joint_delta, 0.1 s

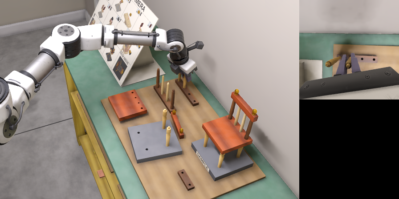R joints -47 95 99 69 -84 -66 -38, 938 161 77, 36 9 -93, 23 -97 0, 13. Torso joints 613. Base. Camera 323 -761 1020, 32 64 -70, 90 -43 2

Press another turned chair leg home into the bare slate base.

R498511488501493485504487 B500500500
